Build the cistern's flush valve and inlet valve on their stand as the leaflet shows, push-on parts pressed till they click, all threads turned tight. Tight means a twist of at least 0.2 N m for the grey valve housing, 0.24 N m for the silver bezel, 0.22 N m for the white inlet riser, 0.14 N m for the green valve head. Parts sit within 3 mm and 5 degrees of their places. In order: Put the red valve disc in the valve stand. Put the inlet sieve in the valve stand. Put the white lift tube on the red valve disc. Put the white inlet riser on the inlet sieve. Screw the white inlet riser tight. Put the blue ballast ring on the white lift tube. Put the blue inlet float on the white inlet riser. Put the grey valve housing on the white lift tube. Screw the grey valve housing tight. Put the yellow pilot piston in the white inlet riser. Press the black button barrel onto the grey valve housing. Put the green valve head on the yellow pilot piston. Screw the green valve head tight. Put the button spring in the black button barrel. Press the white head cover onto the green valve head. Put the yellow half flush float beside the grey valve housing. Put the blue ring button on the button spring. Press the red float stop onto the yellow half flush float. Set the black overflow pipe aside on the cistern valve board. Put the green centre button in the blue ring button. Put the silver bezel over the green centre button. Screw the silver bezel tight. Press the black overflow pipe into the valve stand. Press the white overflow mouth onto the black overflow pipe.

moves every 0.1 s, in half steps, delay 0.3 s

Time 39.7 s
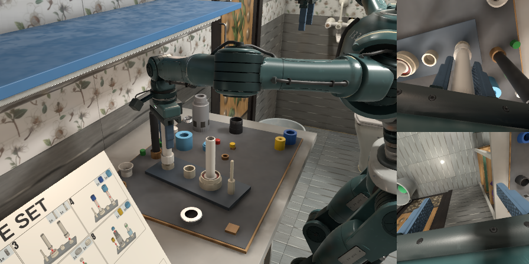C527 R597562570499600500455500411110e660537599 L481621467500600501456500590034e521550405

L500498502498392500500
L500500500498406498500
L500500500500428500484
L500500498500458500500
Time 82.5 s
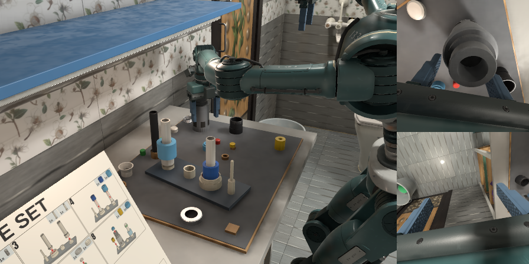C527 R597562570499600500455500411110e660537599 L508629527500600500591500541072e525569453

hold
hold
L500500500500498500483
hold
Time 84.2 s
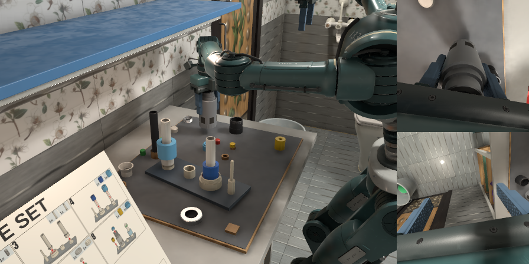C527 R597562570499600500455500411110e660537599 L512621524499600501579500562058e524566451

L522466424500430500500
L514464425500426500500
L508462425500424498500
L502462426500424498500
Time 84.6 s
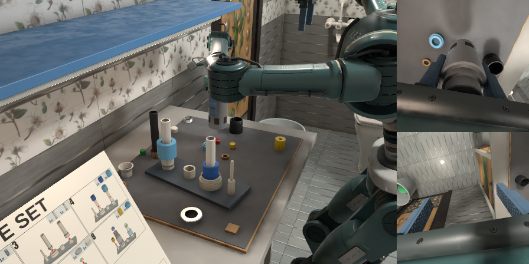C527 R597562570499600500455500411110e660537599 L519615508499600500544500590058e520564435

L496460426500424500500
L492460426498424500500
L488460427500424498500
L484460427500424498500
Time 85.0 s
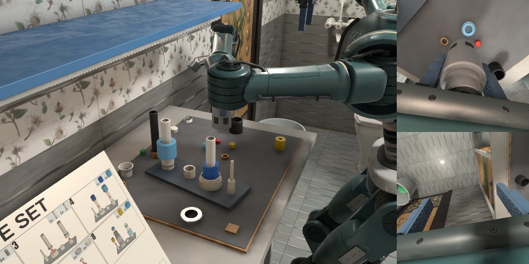C527 R597562570499600500455500411110e660537599 L521607493499600501490499599058e519561419

L482462427500426500500
L484464425500428500500
L482464423500432500500
L482468423500436498500
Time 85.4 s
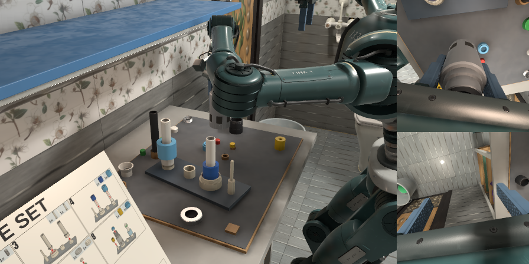C527 R597562570499600500455500411110e660537599 L518598477500600501439499579058e521558404

L482474423498442498500
L484480423498448500500
L484486427500456500500
L487494439500468500500
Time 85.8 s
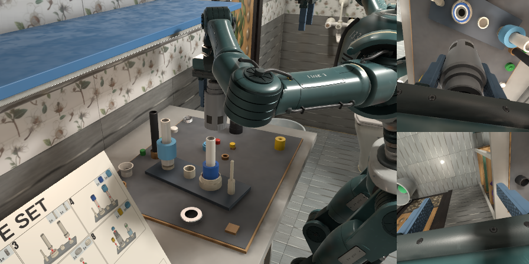C527 R597562570499600500455500411110e660537599 L515592463500600501411499545058e526556390

L490500455500478500500
L496502474
hold
L500500500498500500500
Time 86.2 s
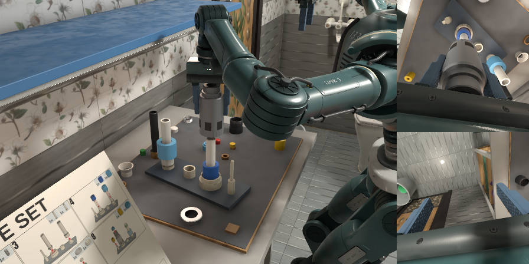C527 R597562570499600500455500411110e660537599 L511589447500600501401499514058e533556378

hold
hold
L500510500502500498500
L500520500
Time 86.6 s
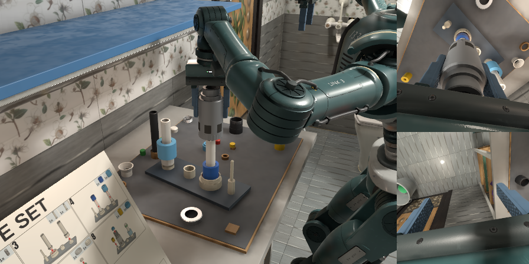C527 R597562570499600500455500411110e660537599 L511589444499600500400499509058e535556376

L500530500
L500538502
L500554500
L500568500
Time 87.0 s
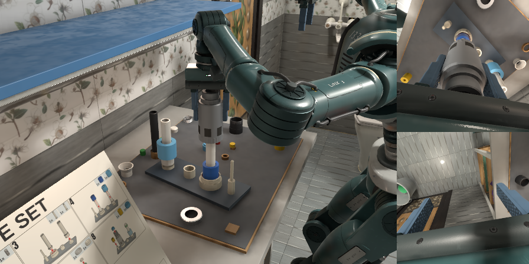C527 R597562570499600500455500411110e660537599 L511592444500600501400500509058e535557375

L500576500e507512487
L500576500
L500566500
L500558500
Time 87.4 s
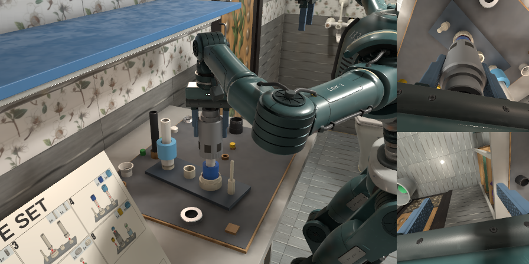C527 R597562570499600500455500411110e660537599 L511605444500600501400500509058e536560374

L500542500
L500528500
L500514500
hold
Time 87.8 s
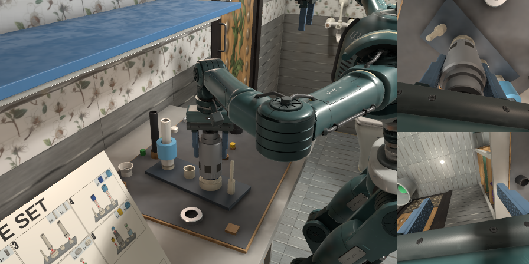C527 R597562570499600500455500411110e660537599 L511618444500600501400500509058e537563373

hold
L500508500500524500500
L500508500500550498500
L500508500500578498500
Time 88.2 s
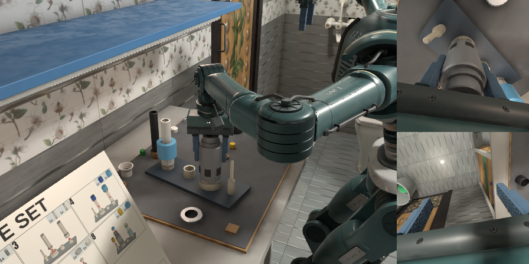C527 R598562570499600500455500411110e660537599 L511620444500600501400500509058e537564373

L500508498500598498500
L500508498500606498500
L500508498500608498500
L500508498500610498500e496494504
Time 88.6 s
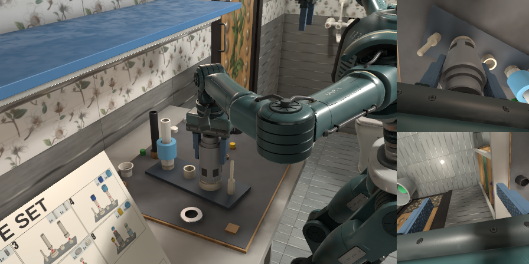C527 R598562570499600500455500411110e660537599 L511620444500600501413499549058e537564373

L500508498500610498500
L500506498500610498500
L500506498498610498500
L500506498498610498500
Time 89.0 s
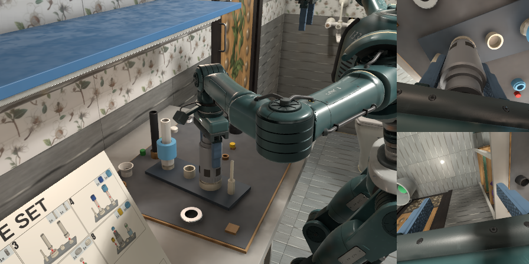C527 R598562570499600500455500411110e660537599 L511620444501600501473499596058e537564373

L500506498498610498500
L500506498498610498500
L500506498498610498500e496496504
L500504498498610498500
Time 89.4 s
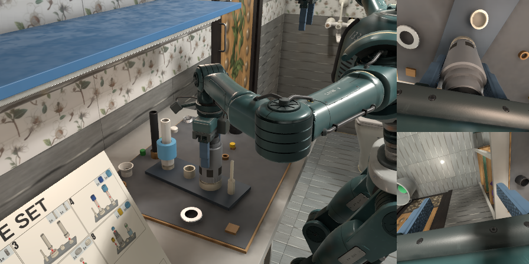C527 R598562570499600500455500411110e660537599 L511620444500600500550500587058e537564374

L500504498498610500500
L500504498498610500500
L500504498498610500500
L500502498498610500500
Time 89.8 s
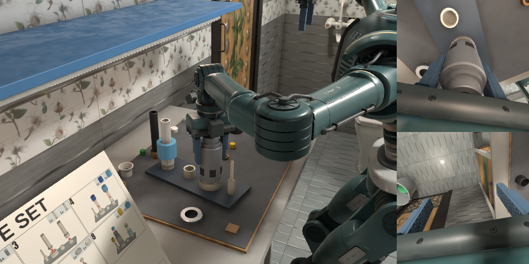C527 R597562570499600500455500411110e660537599 L511620444500600500597500525058e536563374

L498502498498610500500e500492498
L498502498498610500500
L498502498498608500500
L498502498498608500500
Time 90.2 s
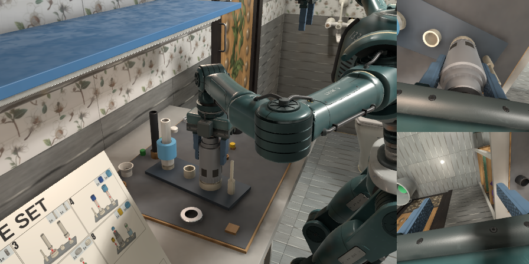C527 R597562570499600500455500411110e660537599 L511621444499600500585500448058e537564374

L498502500500610500500
L498500500500610500500
L498500500500610500500
L498500500500608500500
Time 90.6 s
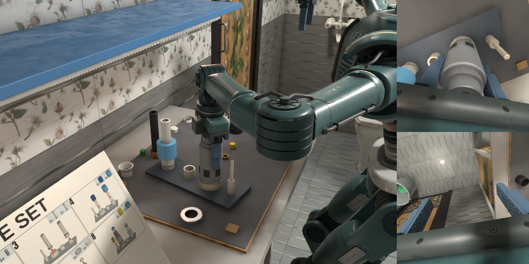C527 R598562570499600500455500411110e660537599 L511621444499600500523501403058e537563373

L498500500500606500500e502494496
L498500500500588500500
L498500500500566500500
L498500500500536500500
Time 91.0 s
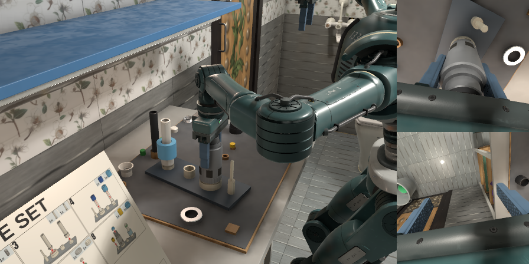C527 R597562570499600500455500411110e660537599 L511621444499600501455500411058e537563373

hold
hold
L498500500500480500510
L498500500500456500500
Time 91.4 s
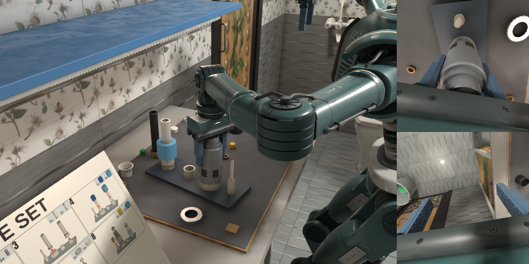C527 R597562570499600500455500411110e660537599 L511621444499600501418500443058e537563373

L500500500500426500500
L502500500500404500500
L502500500502392498500
L500500500502390498500e500498500
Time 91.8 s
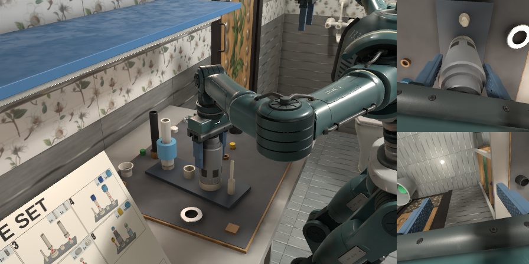C527 R597562570499600500455500411110e660537599 L510621444499600501432500427068e537563373

L500500500500390500500
L500500500500390500500
L500500500500390498500
L500500500500390498500e500498498
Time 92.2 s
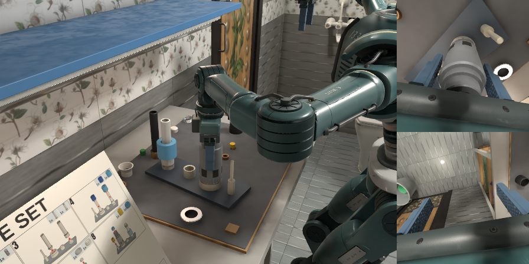C527 R597562570499600500455500411110e660537599 L510621444499600501503501400068e537563373

L500500500500390500500
L500500500500390500500
L500500500502390500500
L500500500502388500500
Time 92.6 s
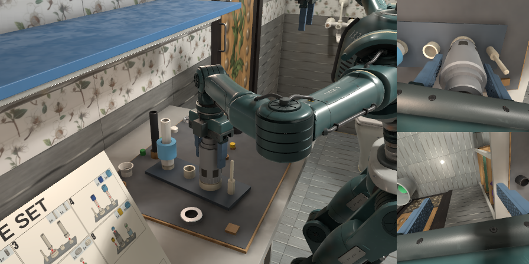C527 R597562570499600500455500411110e660537599 L511621444500600501567501426068e537563373

L500500500500390498500e500494498
L500500500500390498500
L500500502500390500500
L500500500500390500500
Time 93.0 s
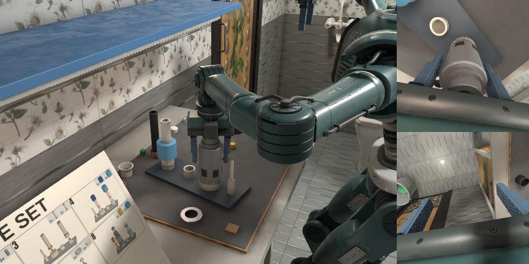C527 R597562570499600500455500411110e660537599 L511621444499600501600501508068e537564373

L500500500500390498500
L500500500500390498500
L500500500500390498500
L500500500498390500500e498494500
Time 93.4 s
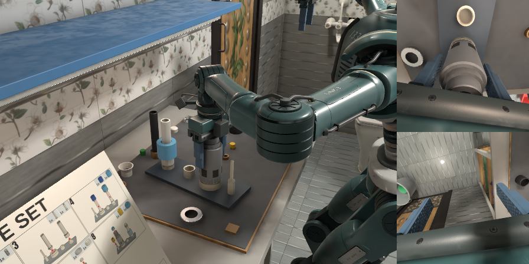C527 R597562570499600500455500411110e660537599 L511621444500600501564499577068e537564373

L500500500498388500500
L500500500500390500500
L500500500500390498500
L500500500500390498500
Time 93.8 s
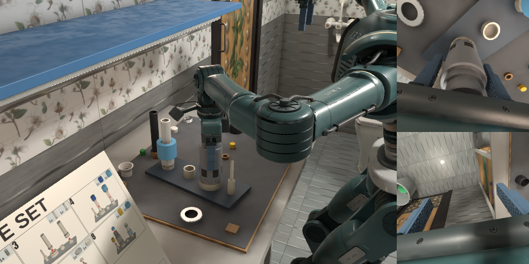C527 R597562570499600500455500411110e660537599 L511621444500600501488499599068e537564373

L500500500500390500500
L500500500498392500500
L500500500500406500500
L500500500500428500487e500496500
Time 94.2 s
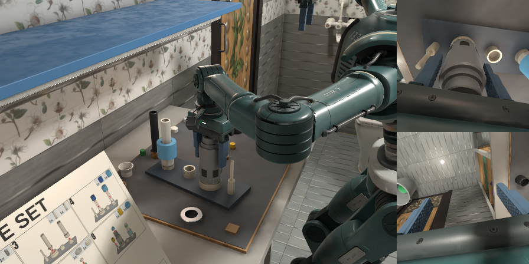C527 R597562570499600500455500411110e660537599 L511621444500600501420500560068e537564373

L500500500500460500500
hold
L498500500500498500500
L498500500500504500500
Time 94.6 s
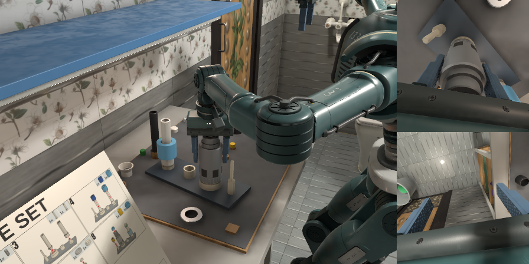C527 R597562570499600500455500411110e660537599 L511621444500600501400500503059e537564373

L498500500500524500495
L498500500500548500500
L500500502500576500500
L500502502500598500500
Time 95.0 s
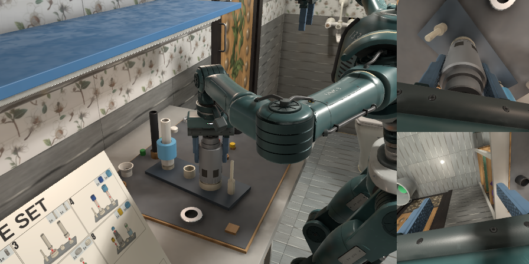C527 R597562570499600500455500411110e660537599 L511621444500600501400500503059e537564373

L500502502500610500500
L500502500502612500500e500494500
L500502500502610500500
L500502500502610500500
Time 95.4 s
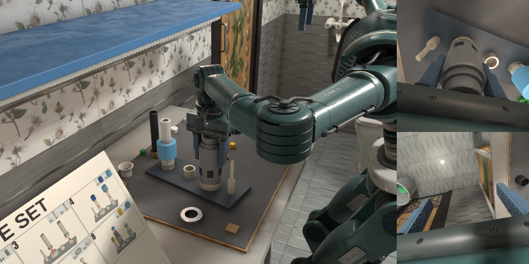C527 R597562570499600500455500411110e660537599 L511621444500600501419500558059e537564373

L500502500502610500500
L500502500502610500500
L500502500502610500500
L500502500502612500500
